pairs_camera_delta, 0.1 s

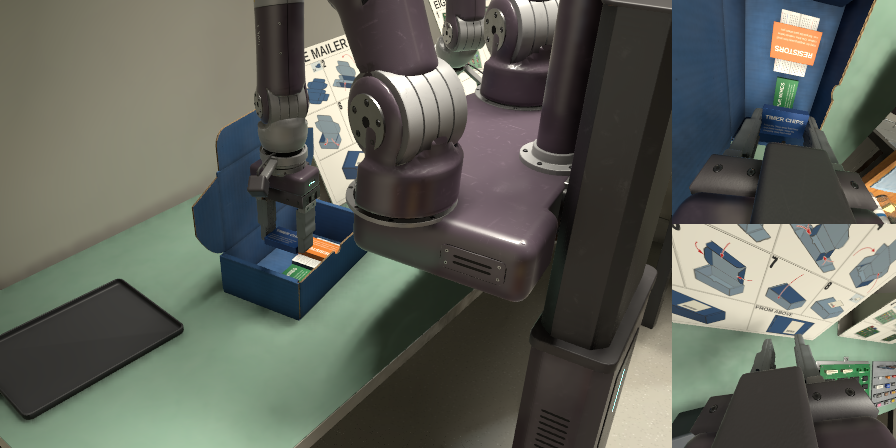R 178 -250 1435, -20 36 91, 35 -84 41, 30. L -77 19 1121, 0 86 51, 86 27 -44, 59. Base. Camera 701, 0 -85 -52

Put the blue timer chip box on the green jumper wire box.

R: position x=+0 y=+0 z=+0 rotation rx=+0.0 ry=+0.0 rz=-0.1 | L: position x=-1 y=+26 z=+16 rotation rx=+0.4 ry=+0.0 rz=+0.0 grip=-3 | base forward=+0 left=+0 turn_left=+0.0
